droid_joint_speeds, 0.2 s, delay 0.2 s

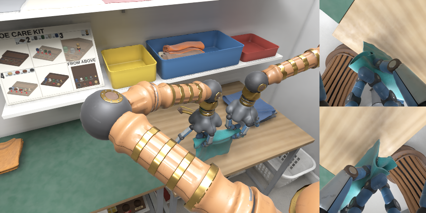R joints 32 109 -105 117 97 -64 -98, 593 -41 220, 6 7 -100, -100 2 -5, 15, tips 0 -14 181, 139 0 161, 1 21 184, 22 0 137. L joints 42 105 -102 119 96 -67 -107, 598 117 220, 5 -7 -100, 100 -2 5, 13, tips 0 14 181, 140 0 161, 0 -19 183, 23 0 138. Torso joints 340. Base. Camera 85 512 920, 72 -27 -64, -35 -94 1

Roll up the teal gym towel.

[-0.06, -0.09, -0.08, -0.17, -0.09, 0.03, -0.09, 1.00, 0.000, 0.000, 0.000, 0.000, 0.000, 0.000, 0.000, 0.000, 0.000, 0.000, 0.000, 0.000, -0.06, -0.10, -0.07, -0.16, -0.12, 0.03, -0.07, 1.00, 0.000, 0.000, 0.000, 0.000, 0.000, 0.000, 0.000, 0.000, 0.000, 0.000, 0.000, 0.000, 0.007, 0.000, 0.000, 0.00]
